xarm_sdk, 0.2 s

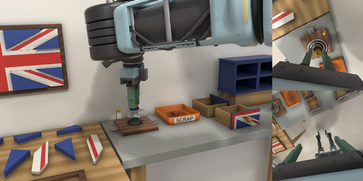R 361 59 376, 0 0 -100, 0 -100 0, 110. L 609 388 85, 0 0 -100, 88 -47 0, 34. Camera -129 503 317, 96 -16 -25, -17 -98 -4
right.set_servo_cartesian([361.5, 59.4, 376.2, -179.9, 0.0, 0.0])
right.set_gripper_position(850)
left.set_servo_cartesian([608.7, 388.1, 84.9, -180.0, -0.2, 62.2])
left.set_gripper_position(261)

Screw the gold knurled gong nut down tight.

right.set_servo_cartesian([361.5, 59.5, 376.4, -179.9, 0.0, 0.0])
left.set_servo_cartesian([608.7, 388.2, 85.8, -180.3, 0.2, 91.7])
